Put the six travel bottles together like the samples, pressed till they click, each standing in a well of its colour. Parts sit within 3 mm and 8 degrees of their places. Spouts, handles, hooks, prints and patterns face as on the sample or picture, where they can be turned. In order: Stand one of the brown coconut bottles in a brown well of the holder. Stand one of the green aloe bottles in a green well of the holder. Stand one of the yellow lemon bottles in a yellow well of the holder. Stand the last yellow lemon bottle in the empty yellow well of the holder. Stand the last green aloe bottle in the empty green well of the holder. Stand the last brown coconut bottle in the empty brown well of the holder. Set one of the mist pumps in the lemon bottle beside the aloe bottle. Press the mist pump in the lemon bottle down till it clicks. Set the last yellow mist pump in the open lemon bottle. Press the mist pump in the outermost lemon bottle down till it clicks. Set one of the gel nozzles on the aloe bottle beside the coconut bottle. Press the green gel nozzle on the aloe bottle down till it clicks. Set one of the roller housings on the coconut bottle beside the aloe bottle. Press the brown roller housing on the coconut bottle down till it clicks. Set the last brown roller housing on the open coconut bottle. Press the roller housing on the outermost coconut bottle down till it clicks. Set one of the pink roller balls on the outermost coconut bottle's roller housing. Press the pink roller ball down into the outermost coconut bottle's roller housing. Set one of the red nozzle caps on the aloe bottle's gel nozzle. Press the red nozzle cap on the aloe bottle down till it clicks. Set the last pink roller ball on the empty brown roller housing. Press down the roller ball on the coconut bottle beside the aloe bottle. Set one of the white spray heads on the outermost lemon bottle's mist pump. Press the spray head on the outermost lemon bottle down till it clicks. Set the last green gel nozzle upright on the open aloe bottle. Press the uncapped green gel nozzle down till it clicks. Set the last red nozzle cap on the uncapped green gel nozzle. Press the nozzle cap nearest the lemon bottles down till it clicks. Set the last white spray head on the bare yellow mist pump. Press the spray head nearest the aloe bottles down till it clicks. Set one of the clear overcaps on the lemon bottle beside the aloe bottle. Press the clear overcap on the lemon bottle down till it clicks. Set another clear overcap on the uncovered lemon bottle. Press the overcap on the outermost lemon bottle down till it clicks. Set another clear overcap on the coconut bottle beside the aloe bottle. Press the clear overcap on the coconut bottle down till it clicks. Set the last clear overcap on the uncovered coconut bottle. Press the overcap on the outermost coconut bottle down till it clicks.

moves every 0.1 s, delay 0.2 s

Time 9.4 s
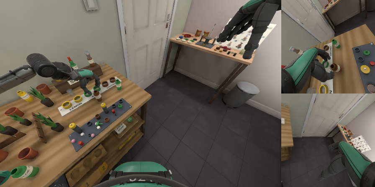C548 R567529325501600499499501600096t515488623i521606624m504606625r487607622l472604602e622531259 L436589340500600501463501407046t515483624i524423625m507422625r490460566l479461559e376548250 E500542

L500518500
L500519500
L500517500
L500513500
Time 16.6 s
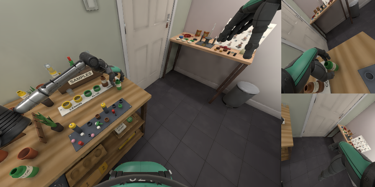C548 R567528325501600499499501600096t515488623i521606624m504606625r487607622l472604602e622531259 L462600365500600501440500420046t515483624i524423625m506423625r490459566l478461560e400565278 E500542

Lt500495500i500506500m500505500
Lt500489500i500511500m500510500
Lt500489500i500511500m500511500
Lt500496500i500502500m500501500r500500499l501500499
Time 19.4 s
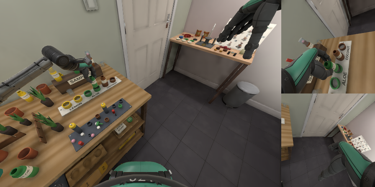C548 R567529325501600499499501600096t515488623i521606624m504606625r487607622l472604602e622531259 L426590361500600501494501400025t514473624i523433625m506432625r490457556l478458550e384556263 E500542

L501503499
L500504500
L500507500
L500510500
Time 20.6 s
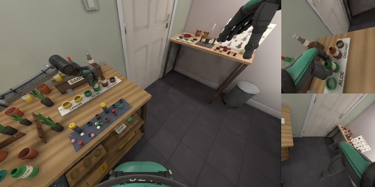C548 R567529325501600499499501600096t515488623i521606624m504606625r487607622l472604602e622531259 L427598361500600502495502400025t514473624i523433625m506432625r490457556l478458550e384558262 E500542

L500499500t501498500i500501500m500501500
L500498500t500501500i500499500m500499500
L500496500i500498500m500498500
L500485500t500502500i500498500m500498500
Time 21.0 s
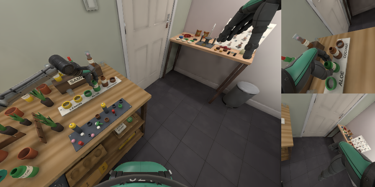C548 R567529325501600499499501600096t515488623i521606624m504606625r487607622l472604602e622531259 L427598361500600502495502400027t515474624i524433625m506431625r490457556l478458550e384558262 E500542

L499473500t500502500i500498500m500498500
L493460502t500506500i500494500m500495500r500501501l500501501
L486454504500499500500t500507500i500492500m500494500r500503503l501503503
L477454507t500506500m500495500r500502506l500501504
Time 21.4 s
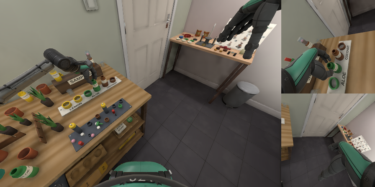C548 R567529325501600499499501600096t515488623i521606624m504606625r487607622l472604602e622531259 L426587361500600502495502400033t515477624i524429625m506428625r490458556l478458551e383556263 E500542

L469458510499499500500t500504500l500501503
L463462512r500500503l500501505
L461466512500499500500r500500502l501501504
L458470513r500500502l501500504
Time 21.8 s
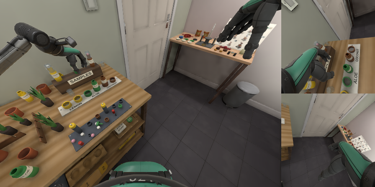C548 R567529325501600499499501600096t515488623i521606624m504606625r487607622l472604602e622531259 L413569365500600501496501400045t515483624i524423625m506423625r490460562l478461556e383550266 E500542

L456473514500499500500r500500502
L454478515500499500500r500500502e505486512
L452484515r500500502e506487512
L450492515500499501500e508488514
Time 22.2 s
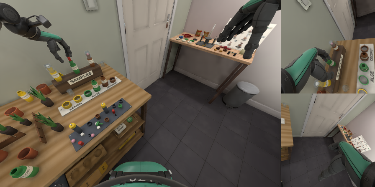C548 R567529325501600499499501600096t515488623i521606624m504606625r487607622l472604602e622531259 L395558371500600501498501400045t515483624i524423625m506423625r490460564l479461559e385545271 E500542

L450502516500499501500e510489516
L453514515500498501500
L459527513
L467538510
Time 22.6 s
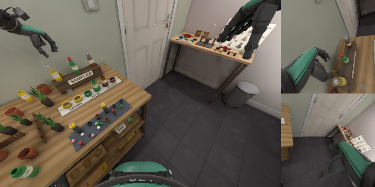C548 R567529325501600499499501600096t515488623i521606624m504606625r487607622l472604602e622531259 L374558377500600500499500400045t515483624i524423625m506423625r490460566l479461560e389540277 E500542

L475546507501499501500
L484548505
L490547503500498501500
L496539501
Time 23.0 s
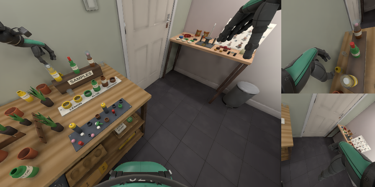C548 R567528325501600499499501600096t515488623i521606624m504606625r487607622l472604602e622531259 L363576380500600501500501400046t515483624i524423625m506423625r490460566l479461560e393543281 E500542

L498528500
L499514499
L500505499
hold
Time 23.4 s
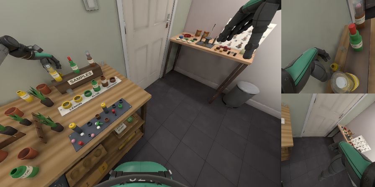C548 R567529325501600499499501600096t515488623i521606624m504606625r487607622l472604602e622531259 L361588381500600500501500400046t515483624i524423625m506423625r490460566l479461560e394547280 E500542

hold
L500501501
L500503502
L500504503
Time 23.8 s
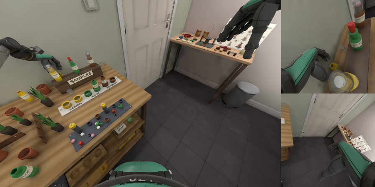C548 R567529325501600499499501600096t515488623i521606624m504606625r487607622l472604602e622531259 L361589381500600500502500400046t515483624i524423625m506423625r490460566l479461560e394547281 E500542

L500504502
L500506501
L499509500
L500513500
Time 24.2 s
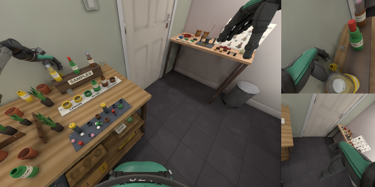C548 R567529325501600499499501600096t515488623i521606624m504606625r487607622l472604602e622531259 L361591382500600500502500400046t515483624i524423625m506423625r490460566l479461560e395547282 E500542

L500515500
L500515500
L500513500
L500509500
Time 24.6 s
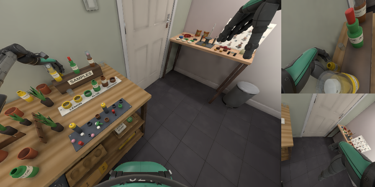C548 R567529325501600499499501600096t515488623i521606624m504606625r487607622l472604602e622531259 L361597382500600500501500400046t515483624i524423625m506423625r490460566l479461560e396549283 E500542

L500506500
hold
hold
hold
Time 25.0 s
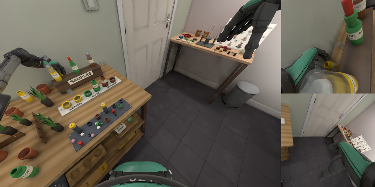C548 R567529325501600499499501600096t515488623i521606624m504606625r487607622l472604602e622531259 L361600382500600500502500400046t515483624i524423625m506423625r490460566l479461560e397550283 E500542

Lt500495500i500506500m500505500
Lt500489500i500511500m500511500
Lt500498500i500503500m500502500
Lt501495499i500502499m500502499r500500499l500500499
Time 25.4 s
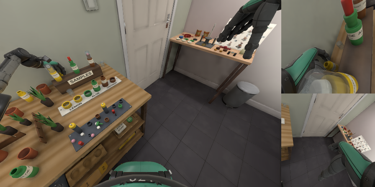C548 R567529325501600499499501600096t515488623i521606624m504606625r487607622l472604602e622531259 L361600382500600500501500400035t515479624i524428626m506428625r490460566l479461560e397550283 E500542

Lt501500500i500503500m500502500r500500501l500501500
Lt500497500r500500501l500500501
Lt500498501i500504501m500504501l500500501
Lt500497501i500503500
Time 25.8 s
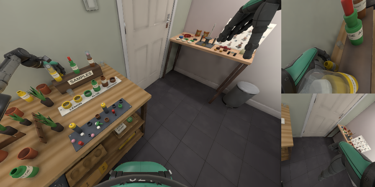C548 R567529325501600499499501600096t515488623i521606624m504606625r487607622l472604602e622531259 L361600382500600500501500400029t515476624i524432626m506432625r490460566l479461560e397550283 E500542

Lt500498500m500500499r500500499l500500499
Lt500494498i499504498m500502498r500500497l500500498
L500492500t500493498l501500497
L500477500t501491498i499506499m500504500r500500497
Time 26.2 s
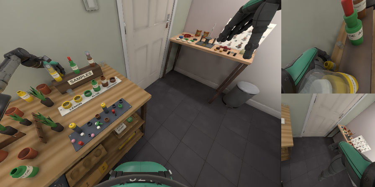C548 R567529325501600499499501600096t515488623i521606624m504606625r487607622l472604602e622531259 L361600382500600500502500400026t515474624i524434625m506433624r490460564l478461559e397550283 E500542

L500461500m500504500r500500497l501499497
L500451500t501491498r500500497
L502446499500502500500r500500497l501500498
L503444498500504500500i499506498r500500497l500500498
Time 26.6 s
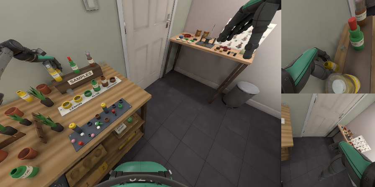C548 R567528325501600499499501600096t515488623i521606624m504606625r487607622l472604602e622531259 L361586382500600501502501400025t515474624i524434626m506434625r490460561l479460556e395545283 E500542

L505445495500505500500l500500498
L508446492499506500500r500499497l500500498e497476498
L514449486499506500500
L520454480500506500500t501490498m500504499l500499498
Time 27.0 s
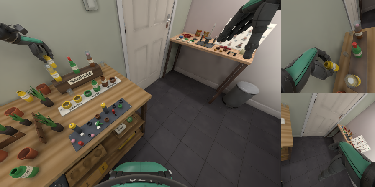C548 R567529325501600499499501600096t515488623i521606624m504606625r487607622l472604602e622531259 L363562380499600500495500400025t515474624i524434625m506434625r490460558l479460553e394536283 E500542

L526464474500506499500t501489497m500505498r499499499l500499499
L532477467500506499500i499507498l500499499
L536492463500506499500r500498499l500499499
L538506462499506499500
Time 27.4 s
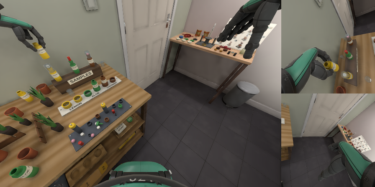C548 R567528325501600499499501600096t515488623i521606624m504606625r487607622l472604602e622531259 L374547369499600501486501401025t515474624i524434625m506435625r490459557l478459551e386537273 E500542

L537518463499506499500
L535527466499506499500
L532533468499506499500
L529538471500506498500
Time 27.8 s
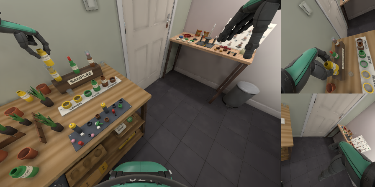C548 R567528325501600499499501600096t515488623i521606624m504606625r487607622l472604602e622531259 L389553354498600501478500403024t515474624i524435625m506435625r490457556l478459551e377542256 E500542

L526543474500506498500
L523546478500506499500
L518547483500506499500
L513547487500506499500
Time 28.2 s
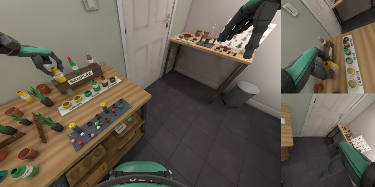C548 R567528325501600499499501600096t515488623i521606624m504606625r487607622l472604602e622531259 L401570343499600501469500405024t515474624i524435625m506435625r490457556l478459551e372536240 E500542

L508542492500506499500
L505533495500506500500
L502521498500505500500
hold
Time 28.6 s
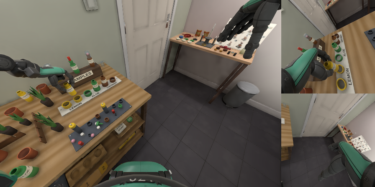C548 R567528325501600499499501600096t515488623i521606624m504606625r487607622l472604602e622531259 L405588339499600501461500408024t515474624i524435625m506435625r490457556l478459551e372533237 E500542

L500502500
hold
hold
L501502500501501501500t502488498i499506499
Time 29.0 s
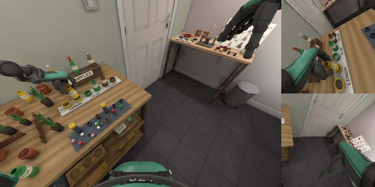C548 R567528325501600499499501600096t515488623i521606624m504606625r487607622l472604602e622531259 L405590339499600501458500409024t515474624i524435625m506435625r490457556l478459551e372534237 E500542

L502505499501502501500
L501510499501501501500
L500513500
L500513500
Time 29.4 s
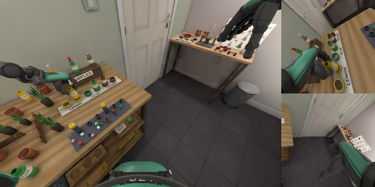C548 R567528325501600499499501600096t515488623i521606624m504606625r487607622l472604602e622531259 L405593339498600502457501410024t516474624i524434626m506435625r490457556l478459551e372534237 E500542

L500510500t501490497
L500507500
L500505500t500491498m500504499
Lt501489497
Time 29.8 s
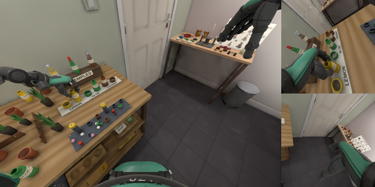C548 R567528325501600499499501600096t515488623i521606624m504606625r487607622l472604602e622531259 L405597339498600502457501410025t516474624i524434626m506435625r490457556l478459551e372536238 E500542

Lm500504498
hold
Lm500505498
Lt500492499i499505499m500504499
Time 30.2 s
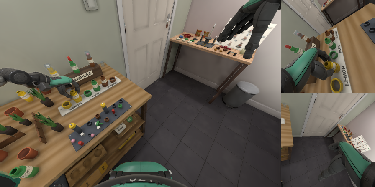C548 R567528325501600499499501600096t515488623i521606624m504606625r487607622l472604602e622531259 L405598339498600502457501410025t516474624i524434626m506435625r490457556l478459551e372536238 E500542

Lt500497500i500502500m500501500
L500499499t500501500i500499500m500499500
L500498500
L500496500t500501500i500498500m500498500
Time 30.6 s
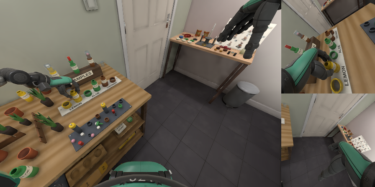C548 R567528325501600499499501600096t515488623i521606624m504606625r487607622l472604602e622531259 L405598339498600502457501410027t515475624i524434626m506434625r490457556l478459551e372536238 E500542

L500485500t500502500i500497500m500497500
L499472500t500506500i500493500m500494500r500501501l500501501
L493459500500497500500t500508500i500490499m500491500r500503503
L486454500500494500500t500505500i500493499r500502506l500501504
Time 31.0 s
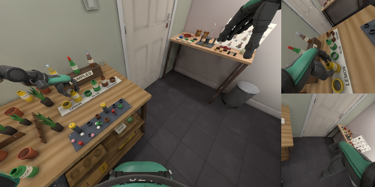C548 R567528325501600499499501600096t515488623i521606624m504606625r487607622l472604602e622531259 L405592339498600502457501410033t515478624i524429626m506430625r490458556l478459551e372534237 E500542

L473457500499492499500t500503500r500501504
L461465500499491499500r500500503l501501506
L453474501500491500500r500500502
L449481501500491500500r500500502l501501504
